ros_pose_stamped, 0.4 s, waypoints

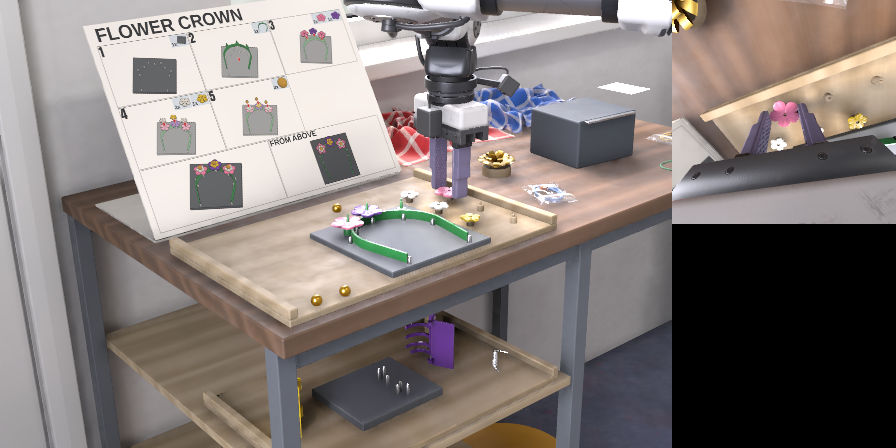R 724 -171 31, 0 1 -100, -94 34 0, 39. Camera 6 875 469, 62 -70 -36, -76 -65 -4
pose: {position: {x: 0.7238, y: -0.1712, z: 0.0306}, orientation: {x: -0.573, y: 0.819, z: 0.004, w: 0.004}}
gripper: {position: 0.0386}

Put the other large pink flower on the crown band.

pose: {position: {x: 0.7239, y: -0.1430, z: 0.0763}, orientation: {x: -0.600, y: 0.800, z: 0.003, w: 0.005}}
gripper: {position: 0.0336}
